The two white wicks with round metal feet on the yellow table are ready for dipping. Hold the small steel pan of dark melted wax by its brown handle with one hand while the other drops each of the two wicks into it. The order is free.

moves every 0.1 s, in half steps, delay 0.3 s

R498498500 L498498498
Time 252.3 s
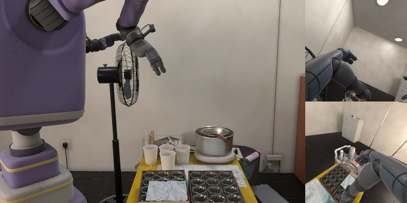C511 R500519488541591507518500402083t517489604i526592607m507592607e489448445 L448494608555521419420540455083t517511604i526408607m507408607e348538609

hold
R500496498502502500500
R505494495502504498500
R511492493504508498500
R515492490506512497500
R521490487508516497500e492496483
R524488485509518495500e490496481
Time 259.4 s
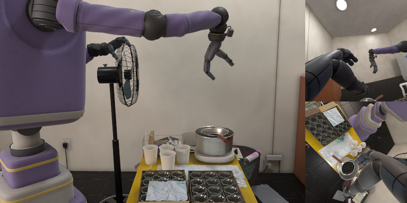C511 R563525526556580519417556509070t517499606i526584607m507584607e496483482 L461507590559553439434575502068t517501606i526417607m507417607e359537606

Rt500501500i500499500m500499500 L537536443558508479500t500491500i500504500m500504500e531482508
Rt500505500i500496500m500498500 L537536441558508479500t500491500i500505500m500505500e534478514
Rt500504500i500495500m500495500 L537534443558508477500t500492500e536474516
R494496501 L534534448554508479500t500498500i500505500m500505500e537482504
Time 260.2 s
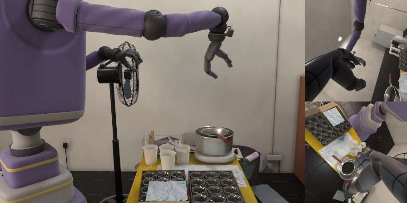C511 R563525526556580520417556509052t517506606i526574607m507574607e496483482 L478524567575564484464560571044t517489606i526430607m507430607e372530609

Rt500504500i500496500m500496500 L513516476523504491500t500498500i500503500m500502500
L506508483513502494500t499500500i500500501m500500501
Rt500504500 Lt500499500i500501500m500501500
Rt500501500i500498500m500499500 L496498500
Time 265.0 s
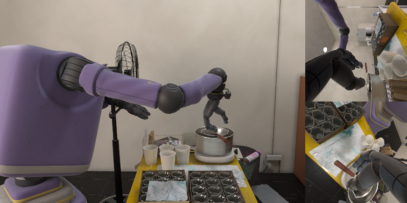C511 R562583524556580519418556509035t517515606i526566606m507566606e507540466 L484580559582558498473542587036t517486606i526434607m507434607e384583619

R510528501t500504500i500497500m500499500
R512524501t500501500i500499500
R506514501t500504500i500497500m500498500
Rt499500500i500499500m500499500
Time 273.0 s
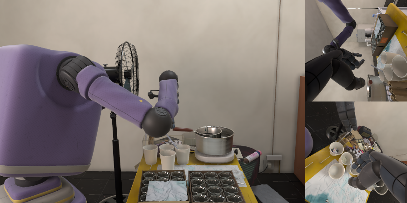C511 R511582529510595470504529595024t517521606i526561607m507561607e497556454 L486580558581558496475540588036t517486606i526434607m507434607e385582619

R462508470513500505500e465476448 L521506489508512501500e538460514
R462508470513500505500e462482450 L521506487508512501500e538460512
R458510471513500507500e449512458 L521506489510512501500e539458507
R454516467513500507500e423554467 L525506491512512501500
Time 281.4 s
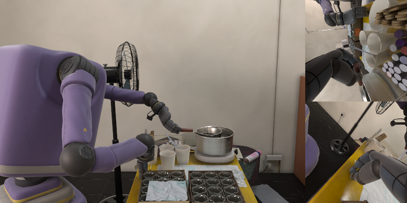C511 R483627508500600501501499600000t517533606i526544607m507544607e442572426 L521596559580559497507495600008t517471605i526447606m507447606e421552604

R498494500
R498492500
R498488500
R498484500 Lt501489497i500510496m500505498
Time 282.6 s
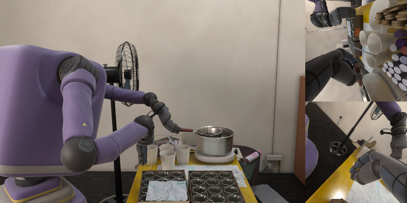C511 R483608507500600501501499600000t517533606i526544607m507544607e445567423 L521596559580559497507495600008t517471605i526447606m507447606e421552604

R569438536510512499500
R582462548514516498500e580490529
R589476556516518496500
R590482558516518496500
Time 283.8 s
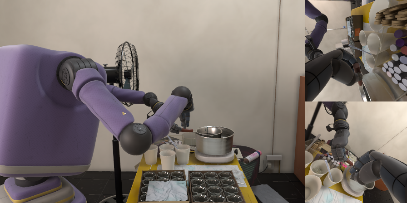C511 R530581533509597524529475592000t517533606i526544607m507544607e481564439 L521596559580559497507494600008t517471605i526447606m507447606e421552604

R569520554512512497500 Li500506497
R550534544
R528538531
R510534519
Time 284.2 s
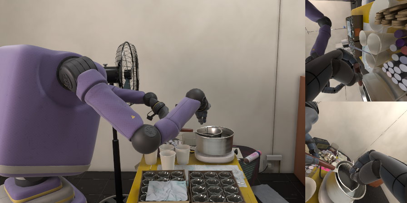C511 R551583547515593533541464584000t517533605i526544607m507544607e489571460 L521596559580559497507495600009t517471605i526447606m507447606e421552604

R501520508
hold
hold
hold
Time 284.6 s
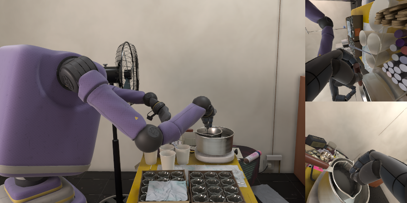C511 R555590551516593534541463583000t517533605i526544607m507544607e489573466 L521596559580559497507495600009t517472605i526447606m507447606e421552604

Rt501504500i500498499
Rt500501500i500499500m500499500
Rt500499500i500501500m500501500
Rt500497499i500503500m500503500
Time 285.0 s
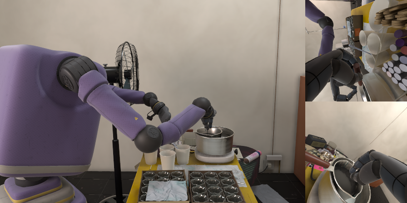C511 R555591551516593534541463583000t517533606i526544607m507544607e489573466 L521596559580559497507495600009t517472605i526447606m507447606e421552604

Rt500495500i500505500m500505500
Rt500486500i500518499m500517499
Rt500490500i500514499m500514499
hold
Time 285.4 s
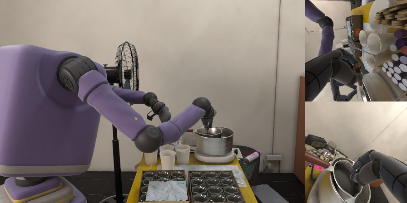C511 R555591551516593533541463583000t517531605i526546607m507546607e489573466 L521596559580559497507495600009t517472605i526447606m507447606e421552604

Ri500502500m500502500
hold
hold
hold
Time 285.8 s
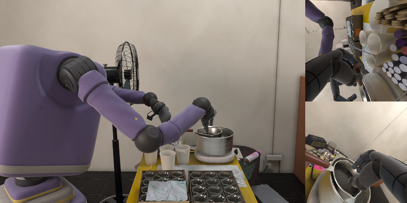C511 R555591551516593533541463583025t517520605i526560606m507560606e489573466 L521596559580559497507495600009t517472605i526447606m507447606e421552604

R493466491
R481438478
R454430467496496500500
R427440460490492503500e497474442
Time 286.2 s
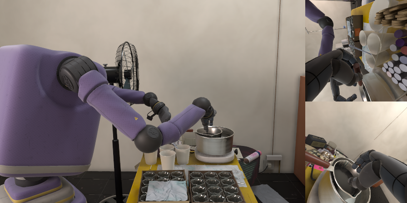C511 R555590551516593533541463583025t517520605i526560607m507560607e489573466 L521596559580559497507495600009t517472605i526447606m507447606e421552604

R410452458486488504500e495470438
R402464459484486504500e490478447
R398478460482484504500e478502466
R396490460483484506500e468524484
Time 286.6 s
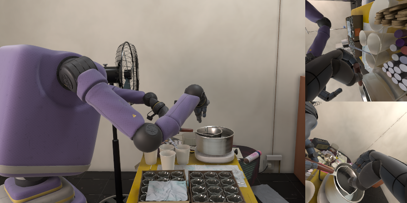C511 R544577544514594530538467586025t517520605i526560607m507560607e489569457 L521596559580559497507494600009t517472605i526447606m507447606e421552604

R399508462483484506500e462530484
R401524462483484506500e459524479
R405538461483482506500e458514471
R409548465482482504500
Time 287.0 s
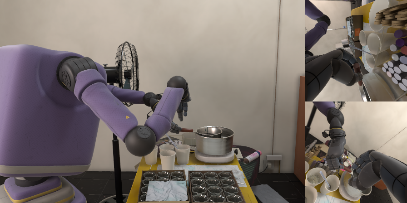C511 R522574535508598519529479593025t517520605i526560607m507560607e484568448 L521596559580559497507495600009t517472605i526447606m507447606e421552604

R414558468482484504500
R420566473485486506500e444530489
R439578481488490503500e423554509
R459586491e417556516
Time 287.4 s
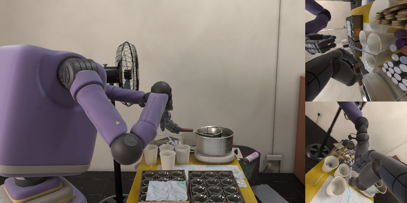C511 R503583528503600507517493598025t517520605i526560607m507560607e474571441 L521596559580559497507495600009t517472605i526447606m507447606e421552604

R480578498e439536511
R493564505e467520508
R499548506
R498538504
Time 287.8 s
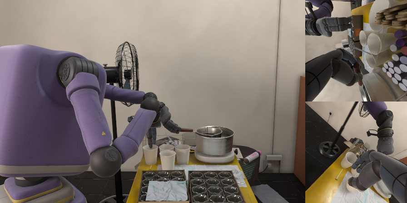C511 R491601524500600500512500599025t517520605i526560607m507560607e458580440 L521596559580559497507495600009t517472605i526447606m507447606e421552604

R498532504
R498528502
R498516502
hold
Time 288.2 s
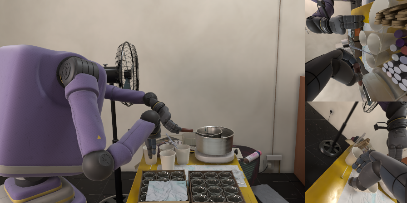C511 R491612525500600500512500599025t517520605i526560607m507560607e452583441 L521596559580559497507494600009t517472605i526447606m507447606e421552604

hold
hold
R492518501500498500500
R488538503
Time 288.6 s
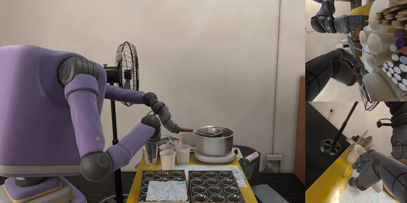C511 R491615526500600500512500599025t517520605i526560607m507560607e451584442 L521596559580559497507494600009t517472605i526447606m507447606e421552604

R488540503500498500500
R492530501
R496522500
R498516500
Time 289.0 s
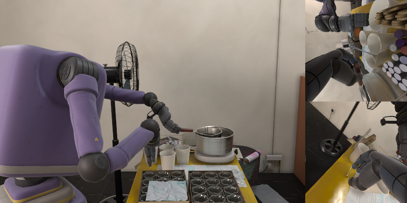C511 R490621526500600500510500599025t517520605i526560607m507560607e448585442 L521596559580559497507495600009t517472605i526447606m507447606e421552604

R498508500
hold
hold
hold
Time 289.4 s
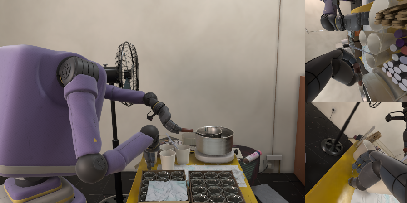C511 R489625526500600500510500599025t517520605i526560607m507560607e447586443 L521596559580559497507495600009t517472605i526447606m507447606e421552604

R498500500
R498502500
R498506500
R498506500
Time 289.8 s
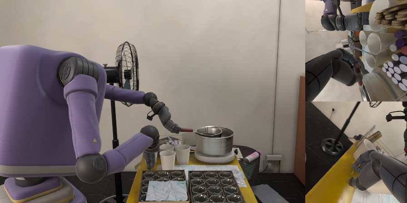C511 R489626526500600500510500599025t517520605i526560607m507560607e447586443 L521596559580559497507495600009t517472605i526447606m507447606e421552604

R498506500
R498506498
R498506498
R498496500
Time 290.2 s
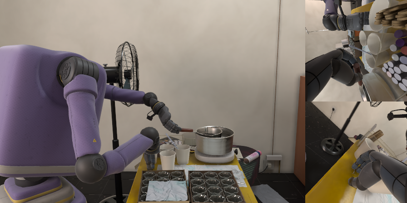C511 R489627526500600500510500599025t517520605i526560607m507560607e446586443 L521596559580559497507495600009t517472605i526447606m507447606e421552604

R498496500
hold
hold
hold
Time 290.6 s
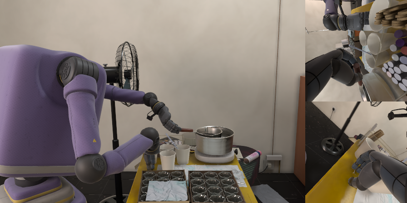C511 R489628526500600500510500600025t517520605i526560607m507560607e446586443 L521596559580559497507495600009t517472605i526447606m507447606e421552604

hold
hold
Rt500505500i500495500m500495500
hold
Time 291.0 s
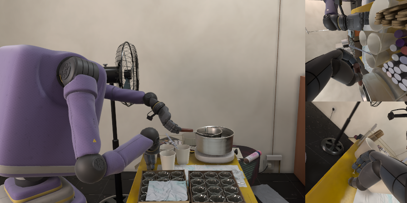C511 R489628526500600500510500599025t517520605i526560607m507560607e446586443 L521596559580559497507495600009t517472605i526447606m507447606e421552604

Rt500505500i500495500m500495500
Rt500504500i500495500m500495500
Rt500504500i500495500m500495500
Rt500504500i500495500m500495500
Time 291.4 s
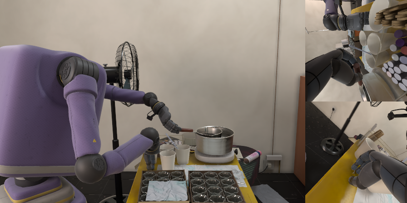C511 R489628526500600500510500599016t517524605i526556607m507556607e446586443 L521596559580559497507495600009t517472605i526447606m507447606e421552604

Rt500504500i500495500m500495500
Rt500504500i500495500m500495500
Rt500504500i500495500m500495500
Rt500504500i500496500m500496500
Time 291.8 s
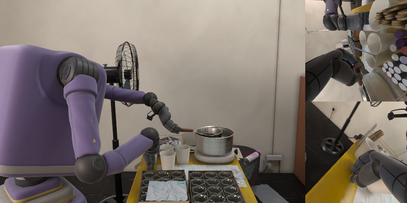C511 R489628526500600500510500599005t517529605i526549607m507549607e446586443 L521596559580559497507495600009t517472605i526447606m507447606e421552604

Rt500504500
Rt500502499i500498499m500499499
Rt500503499m500499499
Rt500505498i500496498m500497499
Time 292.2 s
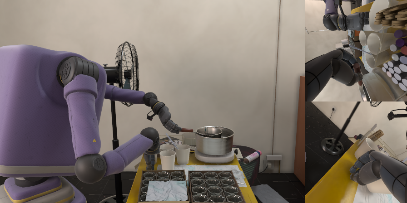C511 R489628526500600500510500599000t517532606i526545607m507545607e446586443 L521596559580559497507495600009t517472605i526447606m507447606e421552604

Ri500496499
hold
hold
R498494498
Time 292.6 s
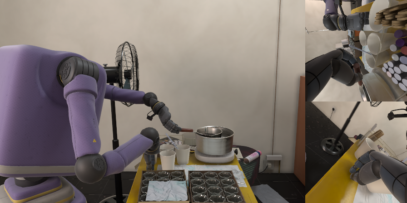C511 R489628526500600500510500599000t517533605i526544607m507544607e446586443 L521596559580559497507495600009t517472605i526447606m507447606e421552604

R498492498
R498488500
R498482500
R500468500
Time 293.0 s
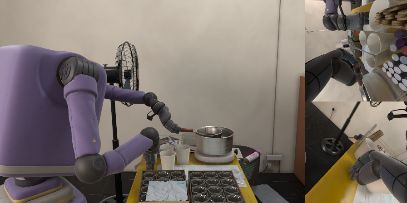C511 R489627526500600500510500599000t517532605i526544607m507544607e446586443 L521596559580559497507495600009t517472605i526447606m507447606e421552604

R500452500
R500430498
R498410496
R497398492e544484495
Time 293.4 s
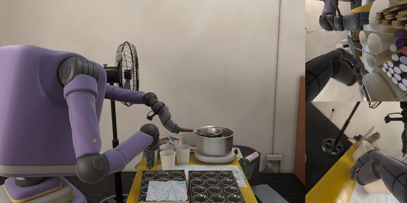C511 R489623526500600500510500600000t517533605i526544607m507544607e447586443 L521596559580559497507495600009t517472605i526447606m507447606e421552604

R501396488e552478494 Lt501491497m500502499
R511398493
R526402499502502502500
R548416510508508499500
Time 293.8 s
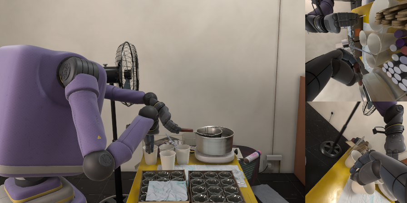C511 R489601525501600500510500599000t517533605i526544607m507544607e456582441 L521596559580559497507495600009t517472605i526447606m507447606e421552604

R567430522512512497500
R578442529516514496500
R582450532516516496500
R587458536516516496500
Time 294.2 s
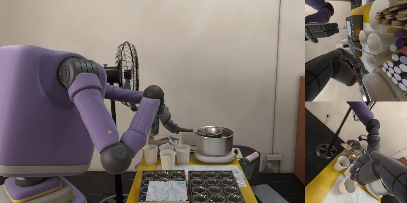C511 R499583527502600505515495599000t517533605i526544607m507544607e469579446 L521596559580559497507495600009t517471605i526447606m507447606e421552604

R589468538517516494500
R591482537517516494500
R591496537515516494500
R591510537515516494500
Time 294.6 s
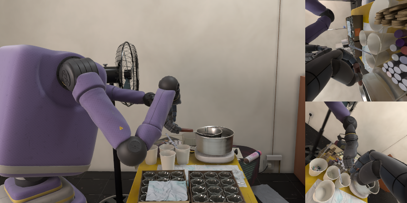C511 R516575533505599515525484596000t517533605i526544607m507544607e477578452 L521596559580559497507495600009t517471605i526447606m507447606e421552604

R589520538517516494500
R587528538517516494500
R583536536515516494500
R562544533
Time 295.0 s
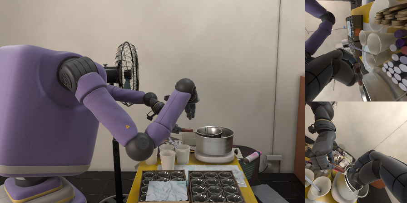C511 R537575541511596526535472589000t517533605i526544607m507544607e482578462 L521596559580559497507495600009t517471605i526447606m507447606e421552604

R542550529
R523544521
R508534515
R499518508
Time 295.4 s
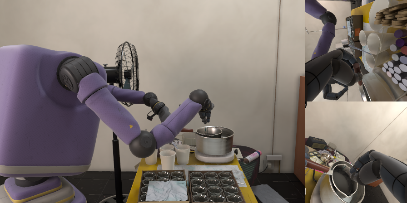C511 R554585549515593533541464583000t517533605i526544607m507544607e484580474 L521596559580559497507495600009t517471605i526447606m507447606e421552604

hold
hold
hold
Rt500502499i500499499m500499499
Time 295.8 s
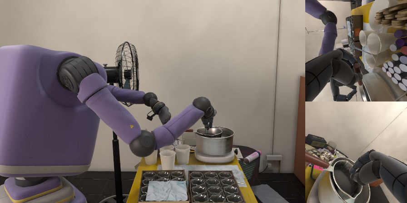C511 R555591551516593533541463583000t517533605i526544607m507544607e484581476 L521596559580559497507495600009t517471605i526447606m507447606e421552605

Rt500499500i500499500m500499500
Rt500498500i500502500m500502500
Rt500496500i500505500m500505500
Rt500490500i500514500m500510499
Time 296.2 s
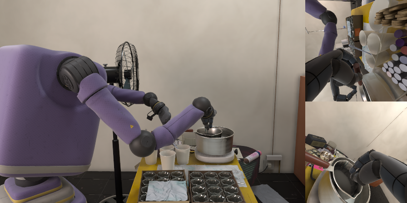C511 R555591551516593533541463583000t517532605i526544607m507544607e484581476 L521596559580559497507495600009t517471605i526447606m507447606e421552604

Rt500488500i500515500m500514500
Rt500493500i500511500m500511500
hold
hold
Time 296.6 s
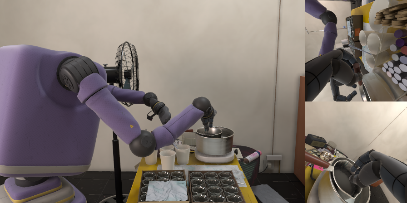C511 R555591551516593533541463583012t517525606i526552607m507552607e484581476 L521596559580559497507495600009t517471605i526447606m507447606e421552604

hold
hold
hold
R498478502488496499500 Lt501494498i500505498
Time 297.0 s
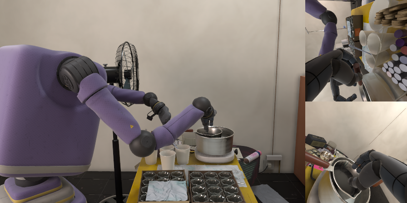C511 R555591551516593533541463583025t517520606i526560607m507560607e484581476 L521596559580559497507495600009t517471605i526447606m507447606e421552604

R498462504476494501500 Lt500498500i500502500m500501500
R498452504470492500500 Lt500501500i500499500m500499500
R495454505468490500500 L492492501i500499500m500499500
R489456505466492502500 L478478503t500502500i500497500m500497500
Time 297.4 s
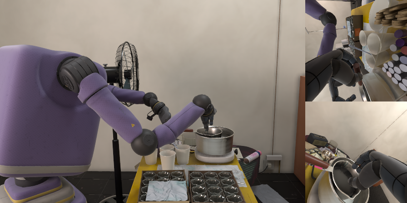C511 R555587551515596525539471587025t517520606i526561607m507561607e487577477 L521596559580559497508495600009t517472605i526447606m507447606e421552604

R481462510468492502500t500499500i500501500m500501500 L460462501t500499500i500500499m500500499
R473468513468492500500 L442460491492496503500t500507500i500493500m500493500
R465476514468492502500t500498500i500502500m500502500 L433466480483492506500i500495500m500495500
R459484515468490502500 L433476476473488507500t500511500i500490500m500490500
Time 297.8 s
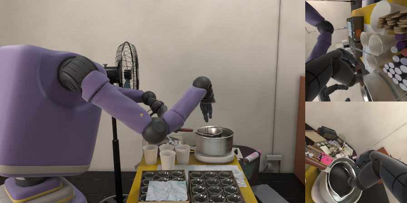C511 R554580552513599505535491593025t517520606i526561607m507561607e494570480 L519593559580559497507495600014t517474605i526444606m507444606e420552608

R460490517470490502500t500498500i500502500m500502500 L437482479468484506500t500508500
R462494519472492501500t500498500 L444484491470482504500e462524537
R465496514474494501500 L449482498474482501500e453550526
R465496512474494499500t500498500i500501500m500501500 L448480502476480501500e439580511
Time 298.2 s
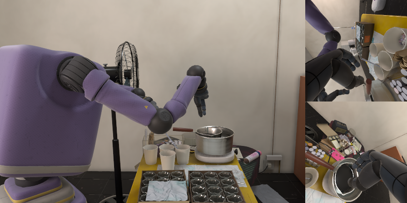C511 R547576554512598482528514595028t517519606i526562607m507562607e499564486 L505587555578562493501510599030t517482605i526437606m507437606e415549621

R461498515472492499500 L445478511478476499500
R461496515472492501500i500501500m500501500 L450478520481476496500
R465496512474492501500t500499500 L460482521485480496500
R467498512476494501500t500498500i500501500m500501500e502480534 L466484518490484497500
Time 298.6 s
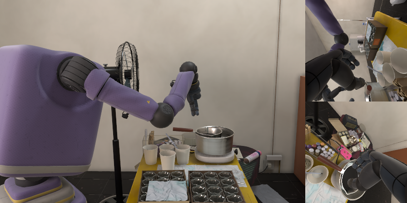C511 R540576557513592464523533592032t517517606i526564607m507564607e500561493 L494584554579561491488529595036t517485605i526434606m507434606e404560627

R467500512476494501500e506476530 L468486516492484497500
R475498509482494500500t500499500e507478521 L475490513494488497500
R486498504 L487496506
R496498500498500500500 L496496500
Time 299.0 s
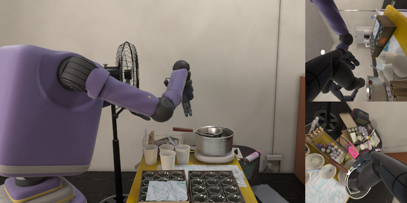C511 R533575559514584447518550584034t516515605i526565607m507565607e501557501 L486580558581559496476540589036t517486605i526434606m507434606e391575626

hold
R498496500
hold
hold
